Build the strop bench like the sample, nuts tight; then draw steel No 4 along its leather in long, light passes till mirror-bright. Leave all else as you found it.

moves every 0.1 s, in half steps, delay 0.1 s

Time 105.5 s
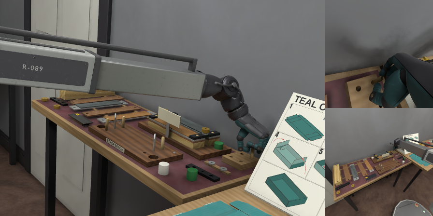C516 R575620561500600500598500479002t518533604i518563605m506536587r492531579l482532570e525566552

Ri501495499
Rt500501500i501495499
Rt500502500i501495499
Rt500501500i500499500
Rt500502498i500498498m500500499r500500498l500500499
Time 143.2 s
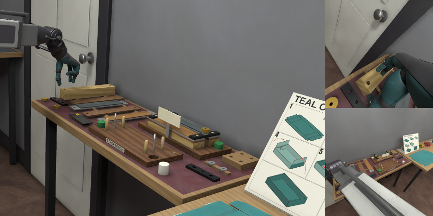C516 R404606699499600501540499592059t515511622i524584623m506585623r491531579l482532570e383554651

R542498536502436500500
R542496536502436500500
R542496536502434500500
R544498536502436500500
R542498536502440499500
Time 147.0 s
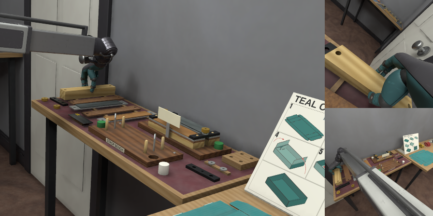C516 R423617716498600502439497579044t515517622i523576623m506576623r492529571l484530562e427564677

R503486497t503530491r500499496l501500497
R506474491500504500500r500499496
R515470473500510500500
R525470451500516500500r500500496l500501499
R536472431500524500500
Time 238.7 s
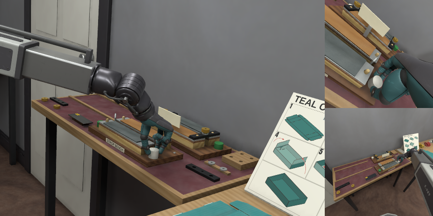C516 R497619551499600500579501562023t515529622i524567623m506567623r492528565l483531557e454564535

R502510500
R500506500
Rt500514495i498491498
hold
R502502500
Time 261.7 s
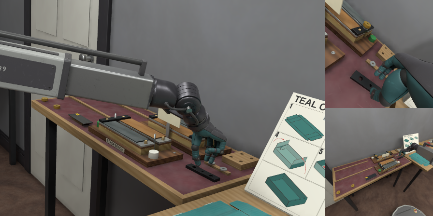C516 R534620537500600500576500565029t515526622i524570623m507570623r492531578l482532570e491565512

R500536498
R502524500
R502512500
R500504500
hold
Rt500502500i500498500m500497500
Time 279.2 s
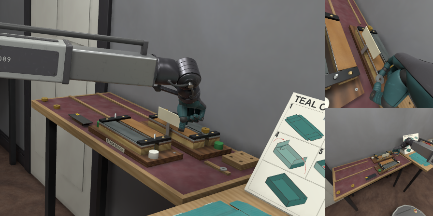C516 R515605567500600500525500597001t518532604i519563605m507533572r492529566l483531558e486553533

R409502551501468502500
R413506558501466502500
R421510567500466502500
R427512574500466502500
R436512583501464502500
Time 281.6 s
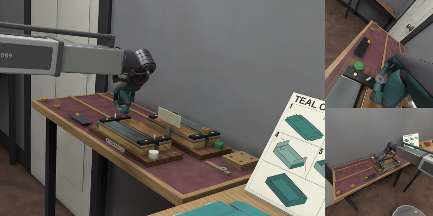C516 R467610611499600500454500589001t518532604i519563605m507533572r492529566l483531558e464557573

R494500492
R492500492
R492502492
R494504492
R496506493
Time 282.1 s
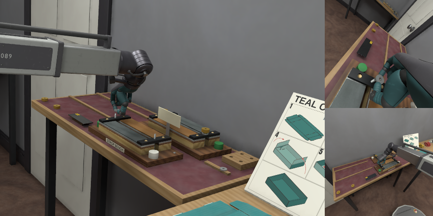C516 R465611609499600500454500589001t518532604i519563605m507533572r492529566l483531558e462558571

R496508493
R497508495
R500506498
R502504499500498500500
hold
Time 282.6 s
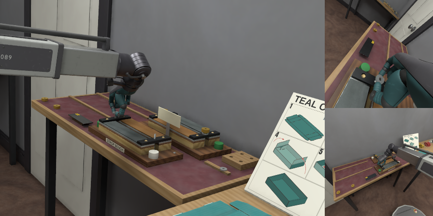C516 R464613608499600500453500588001t518532604i519563605m507533572r492529566l483531558e461559571

hold
R502502499
hold
R500502498
hold
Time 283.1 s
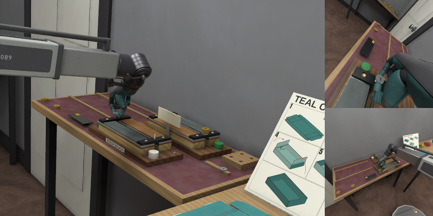C516 R464613608500600500453500588001t518532604i519563605m507533572r492529566l483531558e461560571

R500502498
R502504499
R502506499t500503499i500495497
R502506499
R502506499
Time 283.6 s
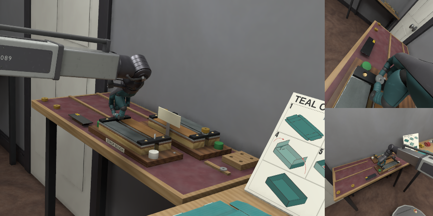C516 R464615608499600499453500588001t518532604i518563604m507533572r492529566l483531558e461561571

R502506499
R502508499
R502500499
hold
hold
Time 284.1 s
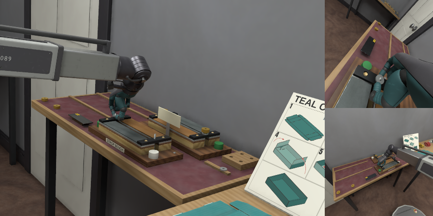C516 R464615608499600500453500588001t518532604i518563604m507533572r492529566l483531558e461562571

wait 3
Ri500497499
Rt500501500i500499500r500500499
Rt500499500i500501500r500500499
Rr499500500
Rt500499500r499500500
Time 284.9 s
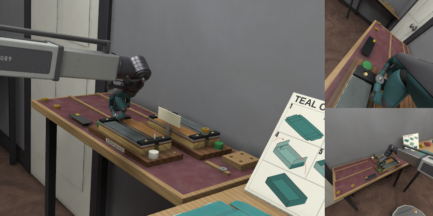C516 R464615608500600500453500588002t518532604i518565604m507533572r492529566l483531558e461562571

Rt500499500i500501500r500500499
Rt500497500i500502500r500500499
Rt500497500i499503500
Ri500502500m500500503r500500502l500500502
Rm500502508r500502505l500500506
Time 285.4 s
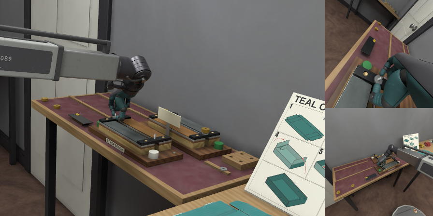C516 R464615608500600500453500588007t518528604i518567604m507533572r492529566l483531558e461562571

Ri500500501m500502509r499501506l499501505
R500498498m500503509r499501505l500501507
R500496498m500501503l500501504
R502480499m499501503r500501503
R503460497500502500500t500499500i500501500m499501503r500501503l500501502
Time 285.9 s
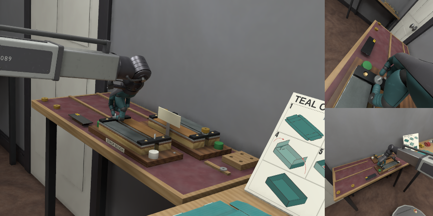C516 R464615608500600499453500588009t518528604i518568605m507535583r491530574l482532566e461560571

R516444486500512500500t499496500i499504500r500501503l500501502
R533440469500522500500m500501502l500500504
R551454445502536500500m500500501
R564474426502550500500m500500501l500500501
R567496414500558500500l500500501
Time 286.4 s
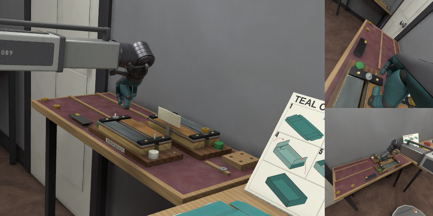C516 R472602600499600500473499596015t517524604i517572605m506536586r491532578l482532570e463550558

R566510410498560500500
R566520410498560500500
R566524412500560500500
R571524415500558500500
R578524421499558498500
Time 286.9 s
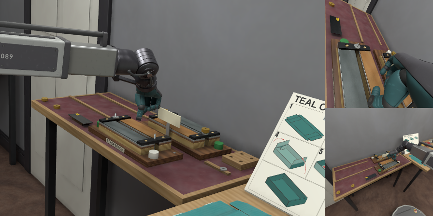C516 R490605576499600501527500596015t517524604i517572605m506536587r491532578l482532570e464553536

R585524427499556498500
R589524434499554498500
R595522442498552500500
R598522447498552500500
R599522451499550498500
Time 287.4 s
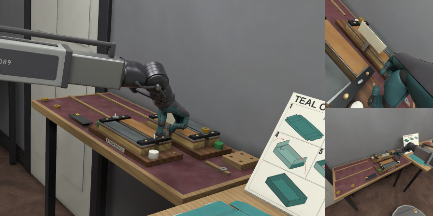C516 R513611559499600501570500571015t517524604i517572605m506536587r491532578l482532570e475558528

R599522453499550498500
R597522453498550500500
R593522452498548500500
R582520455497542497500
R568516460497536497500
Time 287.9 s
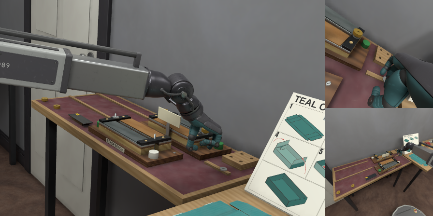C516 R538616545499600501594501533015t517524604i517572605m506536587r491532578l482532570e491563526

R550512467499528498500
R535508476498520500500
R520506487498512500500
hold
hold
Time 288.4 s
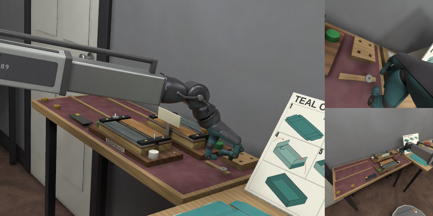C516 R548619539500600500599500514015t517524604i517572605m506536587r491532578l482532570e497565525

hold
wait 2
R500500500
R500500502
hold
R500502500
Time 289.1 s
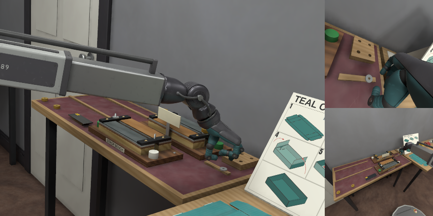C516 R548619539500600500599500514015t517524604i517572605m506536587r491532578l482532570e497565526

hold
hold
R507512506
R511526513
R511538515
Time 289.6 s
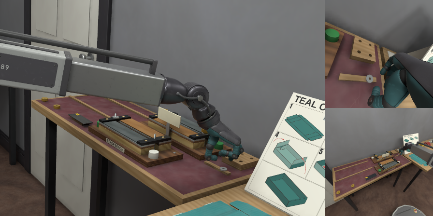C516 R549622541500600500599500514015t517524604i517572605m506536587r491532578l482532570e498567527

R510540511
R507532506
R501524502
R500514500
hold
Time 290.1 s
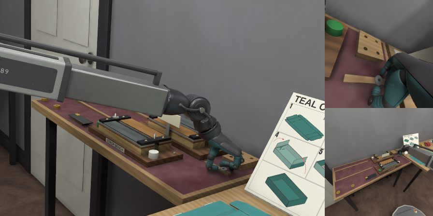C516 R550629542500600499599500514015t517524604i517572605m506536587r491532578l482532570e500574529

hold
Rt500502500i500498500
Rt501505500i501495500
Rt500509500i501492500
Rt500510500i501490499
Rt500500499i500498499m500500499r500499499l501500500
Rt501501498i501498498m500498496r500499496l501499496
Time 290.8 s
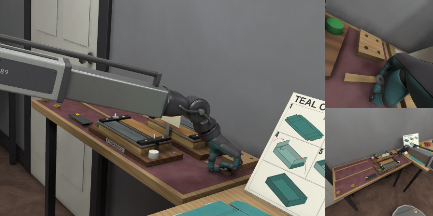C516 R550629542500600500599500514004t517531605i518564605m506536587r491532578l482532570e500574529

Rl502499496
Rt500503499i500498499m500498496r500499496l502499496
Rm501498496r500499496l501499496
Ri500498500m501498496r500499496l501500497
Rm500499496r500499496
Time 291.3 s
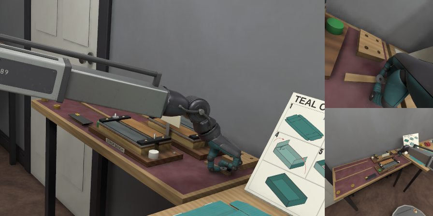C516 R550629542500600500599500514002t518531604i518564604m507533581r492530573l483530564e500574529

R500498500i500497499r500499496l500501499
R500486500502502500500t500502499m500500498
R496474501t500503499m500500498r500500497l500500499
R478464505500508500500m500500498r500500497
R458460512500516500500l501500500
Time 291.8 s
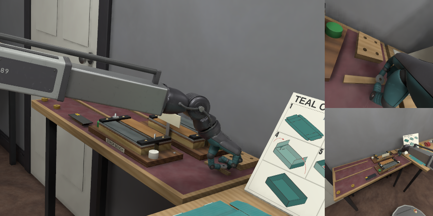C516 R549626543500600500599500513001t518532604i518564605m507533577r492529569l483531561e497570529

R437462519500524500500t500502499m500501500r500500499l501500501
R420466521500530500500m500501501l501500502
R409472524500534500500r500501500
R404474527500536502500m500500501
R402474527500536502500t500503499i501496499
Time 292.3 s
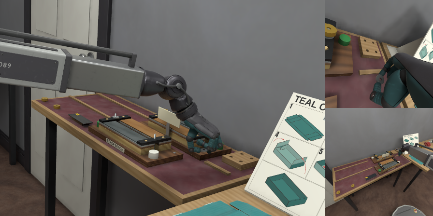C516 R529616548501600501599499487002t518532604i518564605m507534577r492530570l483531562e475562540

R404474527500536502500m500500499r500500498l501500500
R407474526500536502500t500504499i501495498m500499498r500500496l501500499
R413478525500532502500m500499497l501500498
R424484522500528502500m500499497r499500496
R438490517500524502500
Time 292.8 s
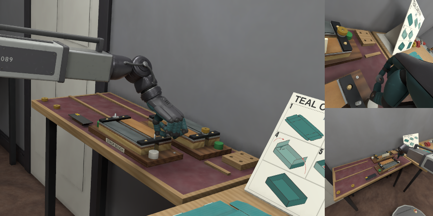C516 R504609555501600501590499456001t517532604i518563605m507533575r492530568l483531560e454556551

R458502512500516502500
R478510507500508502500
R491510504500504502500t501503498i501496498r500500498
Rt500502499i500497499m500501501r500500499l500500502
R502502499500500502500m500501503r500500501l500500503
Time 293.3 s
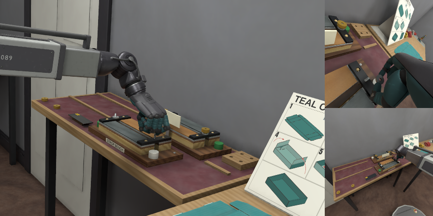C516 R496610558501600500585499447001t518532604i519563605m507532573r492530567l483531559e450557555

Rt500502499m500501504
Rr500500502l501501503
R501502502
R504502507502500500500
R506502510502500499500
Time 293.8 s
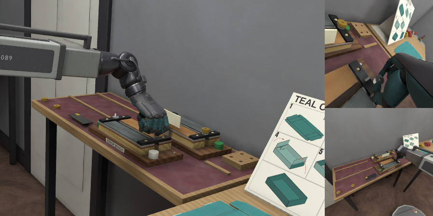C516 R496610558500600500585500447001t518532604i518564605m507533577r492530570l483531562e450557555

R506502510502500499500
R504504509502500499500
R504504509
R506504510502500499500
R506506508
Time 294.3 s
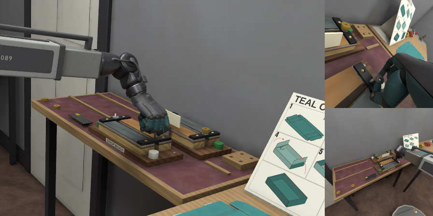C516 R497611561502600502585500447001t518532604i518564605m507533577r492530570l483531562e451558557

R504508507
R502508507
R503506503
R502504500502500499500
R502502499
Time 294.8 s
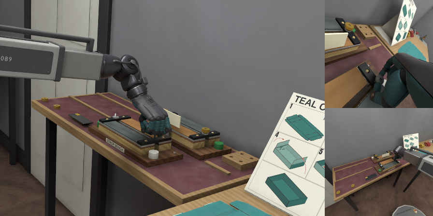C516 R498613563502600503585500447001t518532604i518564605m507533577r492530570l483531562e451559558

R502502499
R502502499
R502502500
R500502500
R500502500
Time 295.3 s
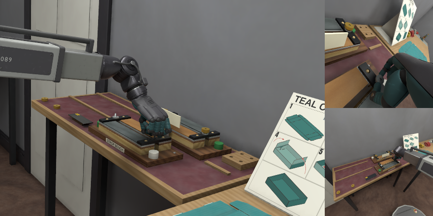C516 R497613563503600504585500447001t518532604i518564605m507533577r492530570l483531562e451560558

R500502498
R500504498
R502504499
R502506499
R502508499
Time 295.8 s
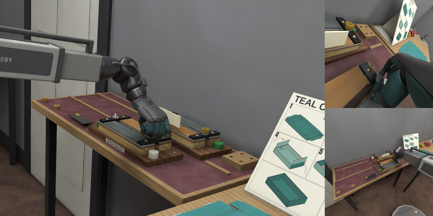C516 R497614563503600504585500447001t518532604i518564605m507533577r492530570l483531562e451561558

R502508499
R502508499
R500508498
R502500499
hold
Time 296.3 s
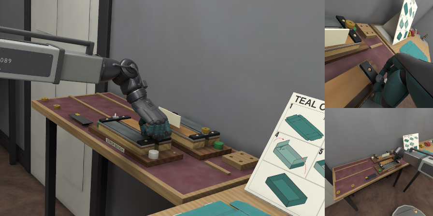C516 R497615563503600504585500447001t518532603i518564605m507533577r492530570l483531562e451562558

hold
hold
hold
hold
R500500498t500501500i501498499
